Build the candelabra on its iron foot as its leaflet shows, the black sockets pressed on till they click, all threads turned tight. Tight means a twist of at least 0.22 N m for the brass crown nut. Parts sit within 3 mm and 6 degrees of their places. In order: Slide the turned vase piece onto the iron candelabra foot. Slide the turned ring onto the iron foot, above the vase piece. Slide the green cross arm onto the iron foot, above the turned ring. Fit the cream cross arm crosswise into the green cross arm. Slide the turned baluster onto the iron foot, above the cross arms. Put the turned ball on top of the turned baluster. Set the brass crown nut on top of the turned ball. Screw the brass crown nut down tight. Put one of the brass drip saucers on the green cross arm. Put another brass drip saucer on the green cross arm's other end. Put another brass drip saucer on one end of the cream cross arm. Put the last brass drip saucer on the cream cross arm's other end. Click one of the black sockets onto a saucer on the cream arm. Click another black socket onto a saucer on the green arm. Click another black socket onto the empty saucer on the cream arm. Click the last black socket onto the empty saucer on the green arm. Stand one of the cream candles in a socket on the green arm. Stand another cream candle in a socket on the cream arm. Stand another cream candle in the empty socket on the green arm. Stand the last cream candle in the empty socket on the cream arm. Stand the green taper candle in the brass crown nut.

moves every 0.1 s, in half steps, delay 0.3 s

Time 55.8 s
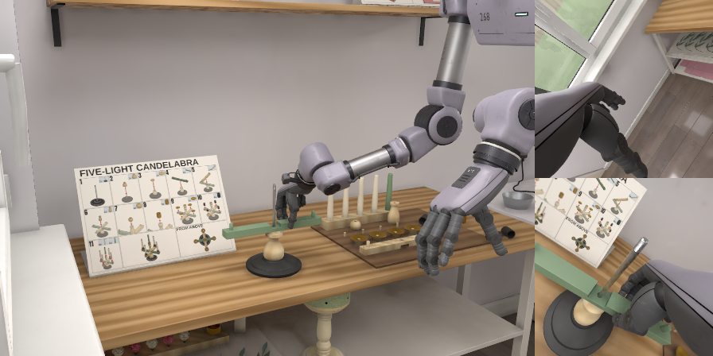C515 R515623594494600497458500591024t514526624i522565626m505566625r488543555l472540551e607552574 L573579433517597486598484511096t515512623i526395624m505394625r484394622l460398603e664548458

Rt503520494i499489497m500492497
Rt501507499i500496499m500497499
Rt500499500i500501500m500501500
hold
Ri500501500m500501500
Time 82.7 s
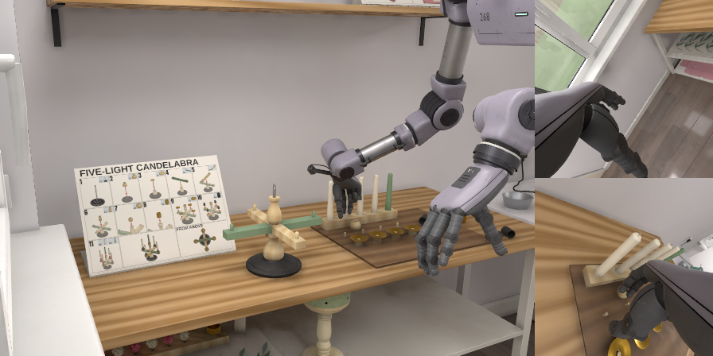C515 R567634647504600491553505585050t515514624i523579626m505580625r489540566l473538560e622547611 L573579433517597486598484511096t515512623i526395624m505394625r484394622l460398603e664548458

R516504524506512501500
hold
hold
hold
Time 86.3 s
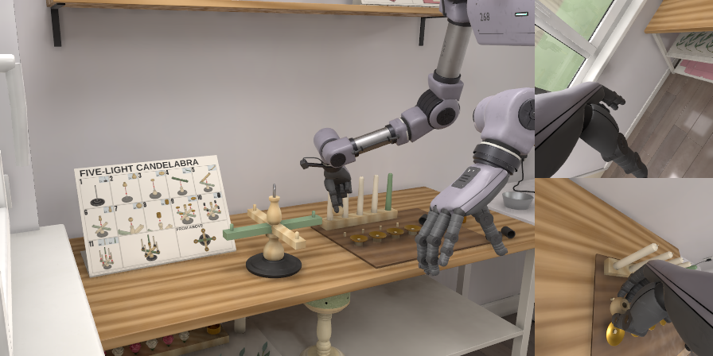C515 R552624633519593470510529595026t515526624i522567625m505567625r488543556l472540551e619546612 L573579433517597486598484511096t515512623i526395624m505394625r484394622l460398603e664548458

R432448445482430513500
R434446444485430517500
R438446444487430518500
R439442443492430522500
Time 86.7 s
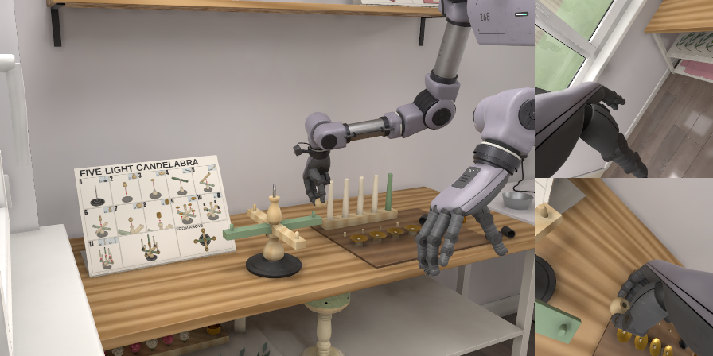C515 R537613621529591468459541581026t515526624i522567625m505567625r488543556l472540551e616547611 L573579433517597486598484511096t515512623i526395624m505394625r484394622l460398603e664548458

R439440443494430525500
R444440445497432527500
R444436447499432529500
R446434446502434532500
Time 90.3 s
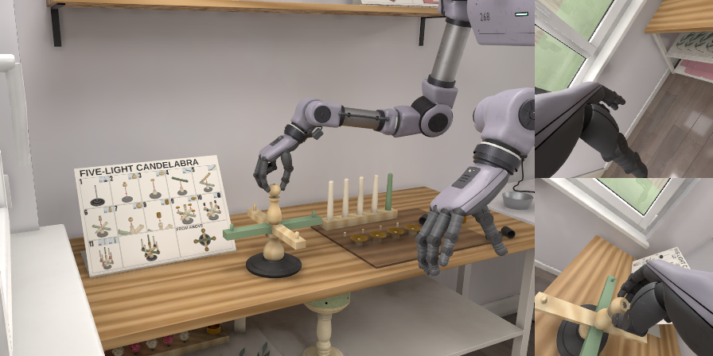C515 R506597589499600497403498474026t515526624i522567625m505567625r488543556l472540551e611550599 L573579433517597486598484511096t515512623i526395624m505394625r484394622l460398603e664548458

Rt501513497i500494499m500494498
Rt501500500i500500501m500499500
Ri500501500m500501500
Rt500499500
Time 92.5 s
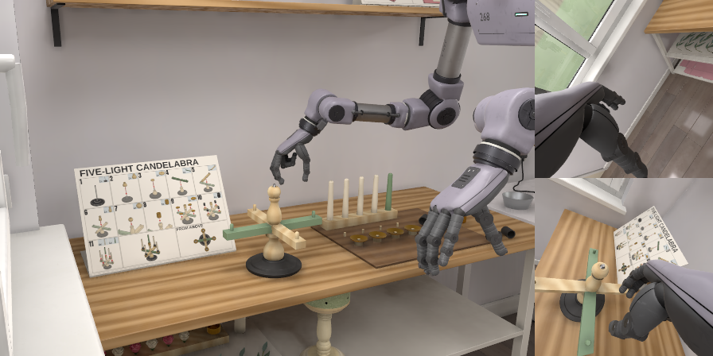C515 R525598608516598492403517516050t515514624i523579626m505579625r489540566l473537559e623545615 L573579433517597486598484511096t515512623i526395624m505394625r484394622l460398603e664548458

R600558564506548475500
R605554565508550476500
R604550563510550478500
R609550564511550480500
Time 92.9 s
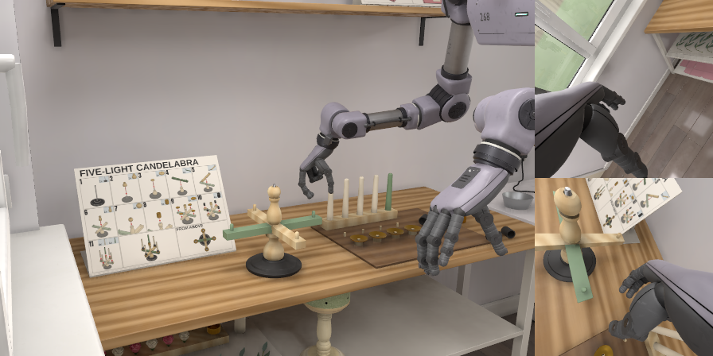C515 R546611622532593485420535549050t515514624i523579626m505579625r489540566l473537559e632541621 L573579433517597486598484511096t515512623i526395624m505394625r484394622l460398603e664548458

R611546564513550482500
R612542564515550483500
R612538564516552487500
R614534563518552489500
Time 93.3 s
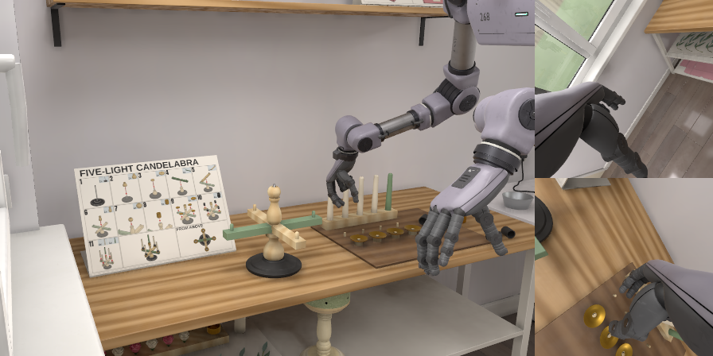C515 R569622635540589478450541576050t515514624i523579626m505579625r489540566l473537559e640536626 L573579433517597486598484511096t515512623i526395624m505394625r484394622l460398603e664548458

R614528561519550491500
R618526561521552492500
R618522561523552494500
R622518560524552496500
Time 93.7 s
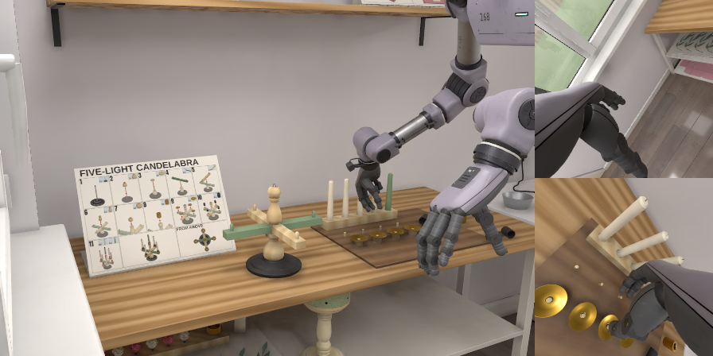C515 R593630649539588473486534593050t515514624i523579626m505579625r489540566l473537559e647531629 L573579433517597486598484511096t515512623i526395624m505394625r484394622l460398603e664548458

R619514557524552498500
R619510557526552500500
R621506554529552501500
R627504553529554505500
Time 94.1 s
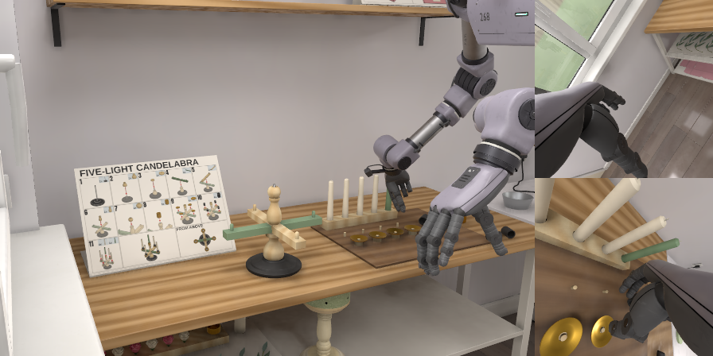C515 R619634662531591474525519595050t515514624i523579626m505579625r489540566l473537559e654526632 L573579433517597486598484511096t515512623i526395624m505394625r484394622l460398603e664548458

R626502547530556509500
R627502543531558513500
R616500535527556516500
R597502524523550516500
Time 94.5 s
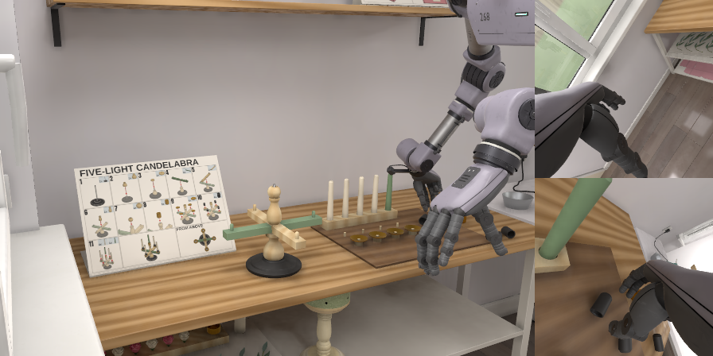C515 R645636674520597483560502580050t515514624i523579626m505579625r489540566l473537559e660522632 L573579433517597486598484511096t515512623i526395624m505394625r484394622l460398603e664548458

R569502514517538515500
R545504504512526510500
R527502501507514505500
R508502501502506502500
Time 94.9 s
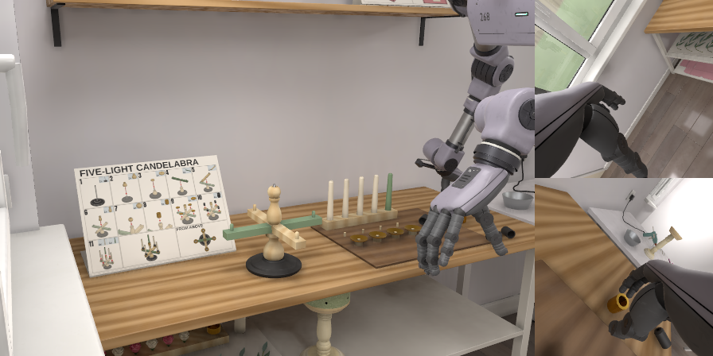C515 R667637681504600497586498551050t515514624i523579626m505579625r489540566l473537559e664519631 L573579433517597486598484511096t515512623i526395624m505394625r484394622l460398603e664548458

R502500500
hold
hold
R498514498500500502500
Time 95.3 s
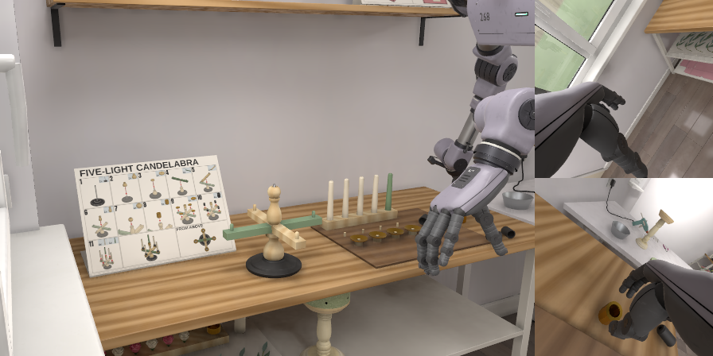C515 R672637681500600501591499542050t515514624i523579626m505579625r489540566l473537559e665519631 L573579433517597486598484511096t515512623i526395624m505394625r484394622l460398603e664548458

R498530498
R500536498500500502500
R498534500t500503500i500498500m500498500
R500528500t500506500i499494500m500495500
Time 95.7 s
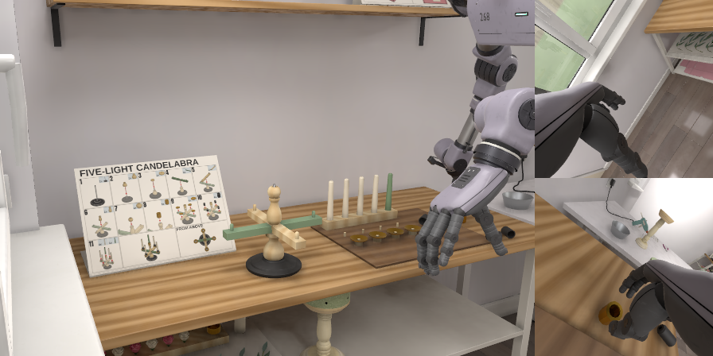C515 R671639681499600501591500542050t515514624i523579626m505579625r489540566l473537559e663522629 L573579433517597486598484511096t515512623i526395624m505394625r484394622l460398603e664548458

R500522500t500509500i499491500m500491500
R500512500t500506500i499494500m500495500
R500504500t500504500i499494500m500495500
Rt500503500m500496500
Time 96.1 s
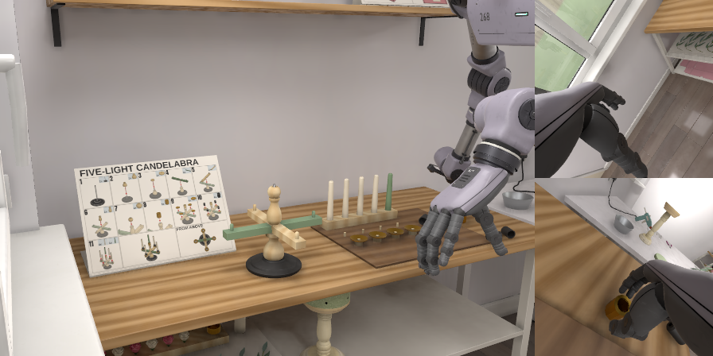C515 R671646681499600501591501542043t515518624i523575626m505576625r489540566l473537559e657530625 L573579433517597486598484511096t515512623i526395624m505394625r484394622l460398603e664548458

Rt500504500i500498500m500495500
Rt500499500m500494500
Rt501515496i499490497m500493497r500500499l500500499
Rt503530490i499483495m500487494r500500497l500500498
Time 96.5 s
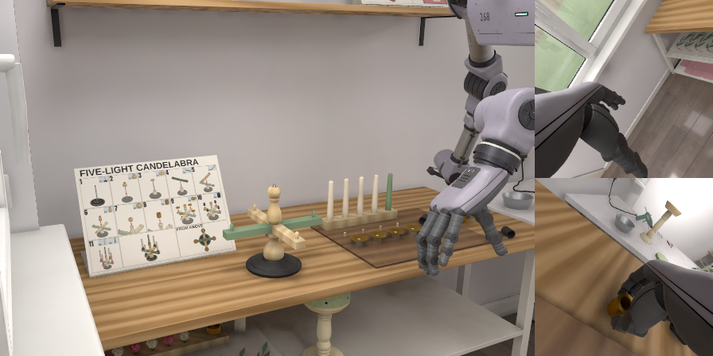C515 R671647681499600501591501542032t515523625i522569626m505569626r489540566l473537559e656530624 L573579433517597486598484511096t515512623i526395624m505394625r484394622l460398603e664548458

Rt505542482i498479492m500482491l500500497
Ri498479493r500500497
Ri498478493m500481492r500500497l500500498
Rt505537485i498480493m500482492l500500498
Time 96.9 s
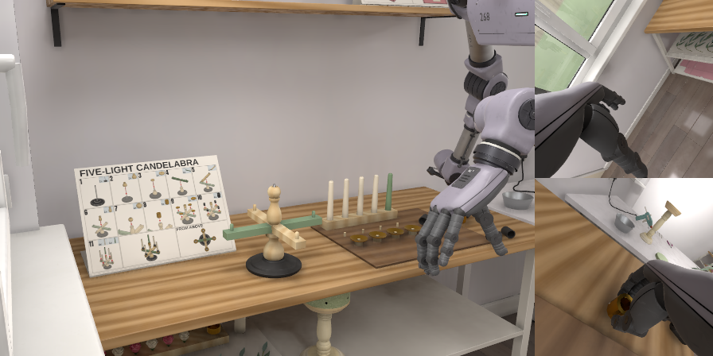C515 R671647681499600501591501542028t514524624i522567625m505567625r489540564l473538558e656530624 L573579433517597486598484511096t515512623i526395624m505394625r484394622l460398603e664548458

Rt504529490i499484495m500486494r500500497l500500498
R500496502t503521494i499488497m500490496r500501497l500501498
R500476502t503519495i499490498m500491497l500501498
R498454500498498500500t502517495m500492497r500501498l500501498
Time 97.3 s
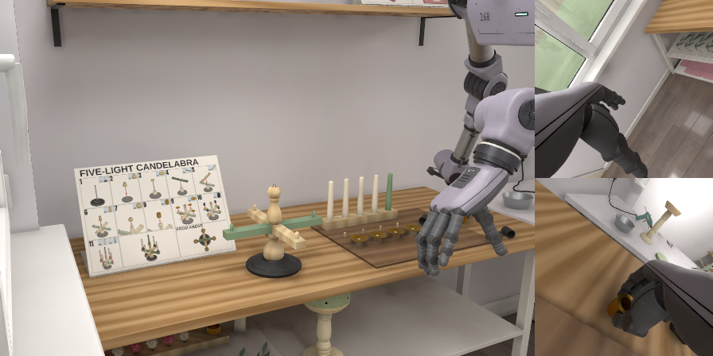C515 R671647681499600501591501542027t514525624i522567625m505568625r489540561l473538555e656530624 L573579433517597486598484511096t515512623i526395624m505394625r484394622l460398603e664548458

R487450496491488493500r500501498l500501498
R468460489481478485500t502521494i499488496m500490496
R437480478468466479500t503528491i499485495m500487495r500501499l500501499
R420494471459456477500t504533488i499482494m500484493r500501499l500501499
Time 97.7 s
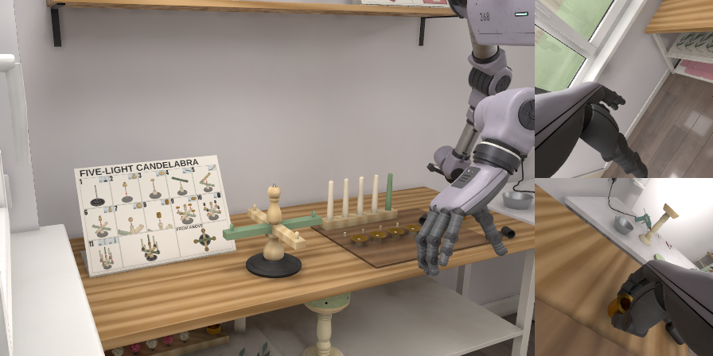C515 R671641681500600500590500543028t515524624i522568626m505568625r488541557l473539552e663522629 L573579433517597486598484511096t515512623i526395624m505394625r484394622l460398603e664548458

R404498462452452478500t505535487i499482494m500483493
R399498455448452481500t505536486i498481494
R396496451449452485500
R393494445447450489500t505534487i499482494
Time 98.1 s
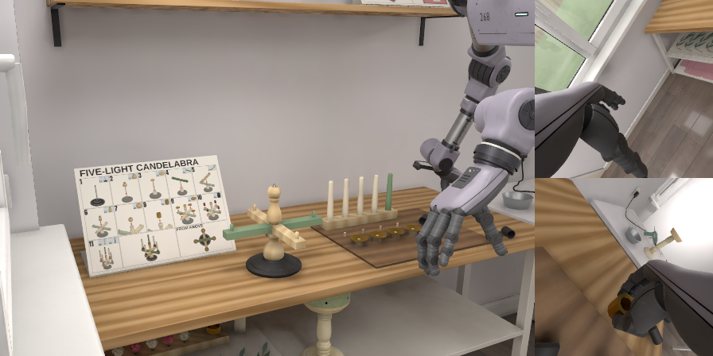C515 R658637675518596478575501566027t514525624i522567625m505568625r488542556l472540551e658521634 L573579433517597486598484511096t515512623i526395624m505394625r484394622l460398603e664548458

R393490443444448493500t505532489m500484494
R395488443444450495500t504530490i499484495m500485495
R394486441447450499500t504528491m500486495
R392482439448448503500t503526492i499486496m500487495
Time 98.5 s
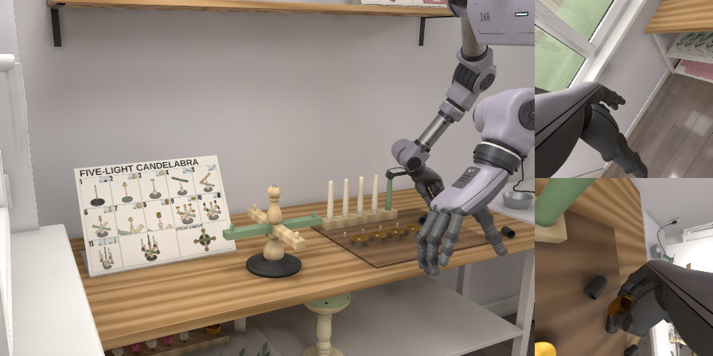C515 R636635663540579455548524585027t514525624i522567625m505568625r488543555l472540551e648526634 L573579433517597486598484511096t515512623i526395624m505394625r484394622l460398603e664548458

R396478441446448507500t503524492i499487496m500488495
R395476443447448509500t503523494m500489496
R399474442449448511500
R398472440450446515500t503526492i499486496m500488495
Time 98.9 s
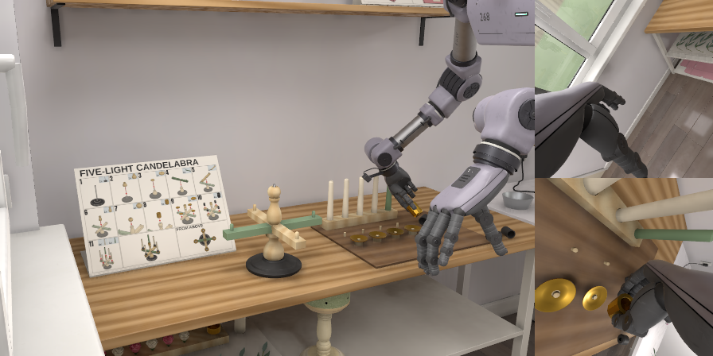C515 R614631650560560447515557581028t514524624i522567625m505568625r488543555l472540551e638531633 L573579433517597486598484511096t515512623i526395624m505394625r484394622l460398603e664548458

R403468442450446517500
R403466442452446518500
R405464443455446522500t504527491m500487495
R407462441455446524500t504528491
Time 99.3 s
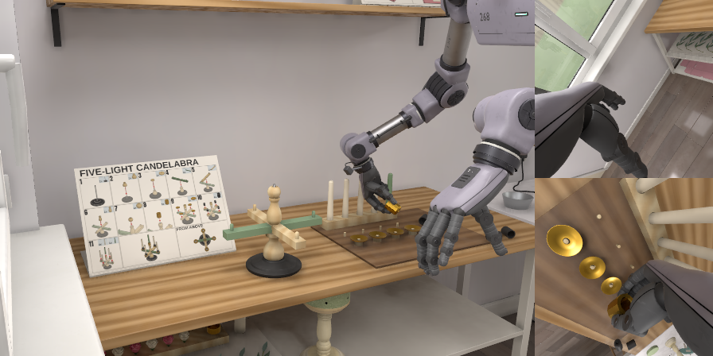C515 R593625638575547454481582553028t514524624i522567625m505567625r488543555l472540551e627536630 L573579433517597486598484511096t515512623i526395624m505394625r484394622l460398603e664548458

R411462444458446526500i499485496
R409460445458446528500
R414458448460446527500
R414456446461446531500
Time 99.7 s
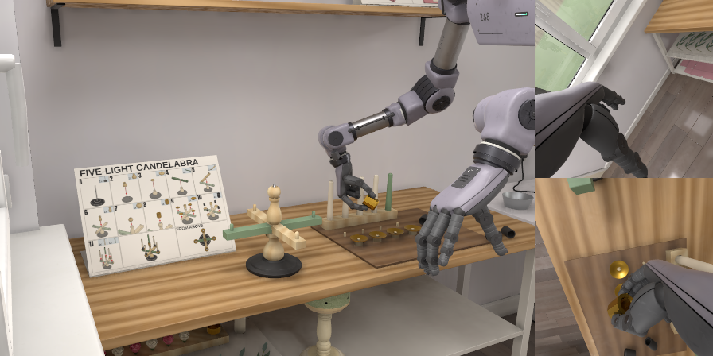C515 R574617626583548471453588511028t515525624i522567626m505567625r488543555l472540551e617539626 L573579433517597486598484511096t515512623i526395624m505394625r484394622l460398603e664548458

R416454446463444533500t503526491
R418454449465446534500
R420454447466446536500
R422452449468446538500
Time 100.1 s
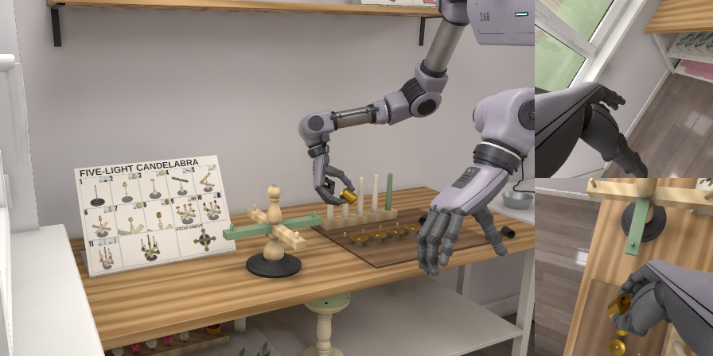C515 R555608615579560489440572465028t515525624i522567626m505567625r488543555l472540551e607540622 L573579433517597486598484511096t515512623i526395624m505394625r484394622l460398603e664548458

R422450449470446540500
R422450450473446541500
R424448450475446543500t503527491
R425446452477446545500
